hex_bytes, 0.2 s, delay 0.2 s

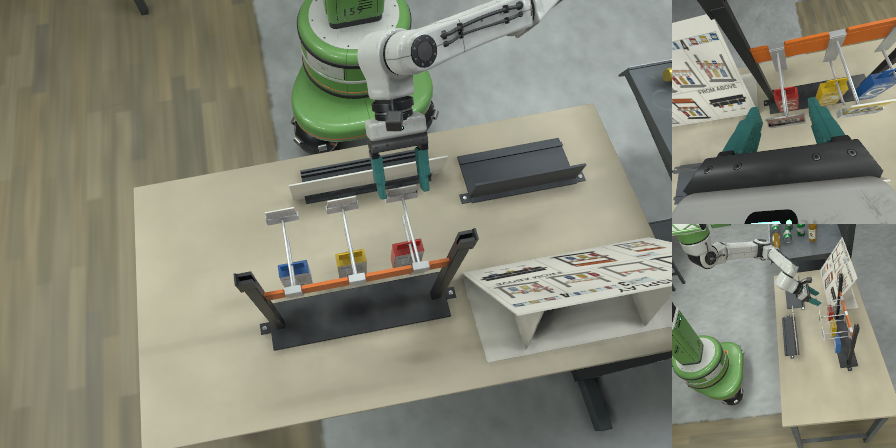R 79 807 401, 13 67 -73, -98 0 -18, 65. Base. Camera 1842, -4 92 38, 100 5 0

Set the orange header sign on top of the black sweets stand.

6E480E7DB73D6A2533541800800800
